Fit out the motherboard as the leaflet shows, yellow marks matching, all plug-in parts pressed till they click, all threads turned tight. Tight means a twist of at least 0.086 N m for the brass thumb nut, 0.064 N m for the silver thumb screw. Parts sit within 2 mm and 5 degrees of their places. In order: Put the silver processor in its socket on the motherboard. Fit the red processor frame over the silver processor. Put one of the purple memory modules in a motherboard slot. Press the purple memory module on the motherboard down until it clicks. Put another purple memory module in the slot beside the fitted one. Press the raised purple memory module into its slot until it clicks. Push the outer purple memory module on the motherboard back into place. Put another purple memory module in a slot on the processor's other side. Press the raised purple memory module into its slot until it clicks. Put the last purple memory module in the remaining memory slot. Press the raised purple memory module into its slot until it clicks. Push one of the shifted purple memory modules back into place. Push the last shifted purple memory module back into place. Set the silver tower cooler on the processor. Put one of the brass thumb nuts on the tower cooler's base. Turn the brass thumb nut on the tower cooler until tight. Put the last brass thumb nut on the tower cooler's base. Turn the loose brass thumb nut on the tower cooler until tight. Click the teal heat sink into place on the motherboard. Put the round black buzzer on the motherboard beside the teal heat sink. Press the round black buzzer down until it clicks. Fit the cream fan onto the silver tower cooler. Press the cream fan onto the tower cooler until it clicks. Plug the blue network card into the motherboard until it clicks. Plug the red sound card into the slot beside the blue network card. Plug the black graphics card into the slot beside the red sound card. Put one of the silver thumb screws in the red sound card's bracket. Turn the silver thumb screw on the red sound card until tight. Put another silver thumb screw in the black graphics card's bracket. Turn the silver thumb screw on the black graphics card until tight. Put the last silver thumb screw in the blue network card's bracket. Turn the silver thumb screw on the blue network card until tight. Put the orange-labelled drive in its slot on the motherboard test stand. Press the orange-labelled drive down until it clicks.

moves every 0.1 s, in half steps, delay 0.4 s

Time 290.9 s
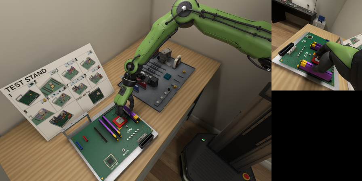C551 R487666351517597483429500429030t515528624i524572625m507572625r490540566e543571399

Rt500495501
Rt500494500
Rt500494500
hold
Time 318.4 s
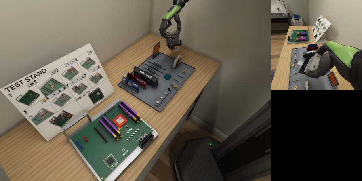C551 R543621446520590462406507467064t515505625i523585626m506585625r490543556e599527444

R500496498 B501500579
B501500576
B501500572
B501500566
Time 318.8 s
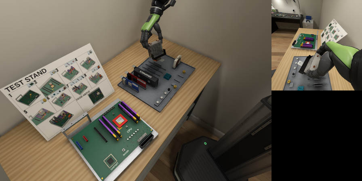C551 R520621424528590467414507449064t515505625i523585626m506585625r490543556e572527431

R502498500 B501500558
B501500549
B501500539
R502498502 B501500527
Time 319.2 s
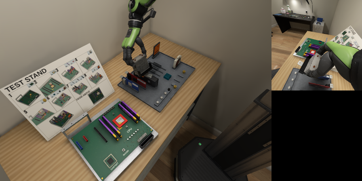C551 R498621390535590475430508429064t515505625i523585626m506585625r490543556e549527413

B501500516
R502498504500502500500 B503500508
R502498504 B513500514
B526501526
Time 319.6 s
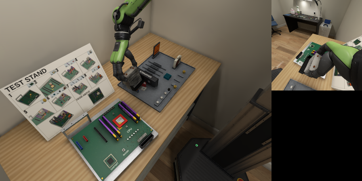C551 R490621370538590480440508420064t515505625i523585625m506585625r490543556e536527398

R494500490500500500500 B534501536
B529501531
B516500516
R510494508
